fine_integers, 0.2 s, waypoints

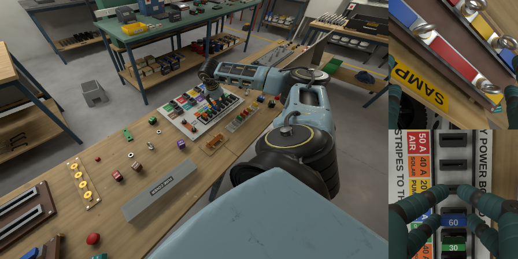R 437 -540 953, 0 -37 -93, -100 1 0, 7, tips 19 -11 130, 19 11 130, -19 21 132, -19 -20 132. L 336 397 1083, 0 0 -100, 68 -73 0, 112, tips 19 66 131, 19 -66 131, -19 -66 131, -19 66 131. Base. Head -45 51. Camera 106 -54 1447, 45 -44 -78, -70 -71 0
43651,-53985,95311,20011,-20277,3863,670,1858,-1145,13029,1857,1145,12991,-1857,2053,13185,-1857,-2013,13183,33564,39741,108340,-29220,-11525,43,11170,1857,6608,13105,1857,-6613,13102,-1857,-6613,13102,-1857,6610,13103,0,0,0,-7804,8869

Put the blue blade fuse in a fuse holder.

43653,-54036,93949,20026,-20279,3862,0,1858,927,11748,1857,-1996,10852,-1857,-2048,10734,-1857,2090,10733,33604,39742,108326,-29222,-11527,47,11170,1857,6612,13103,1857,-6615,13101,-1857,-6615,13101,-1857,6616,13100,-4,-5,0,-7804,8869
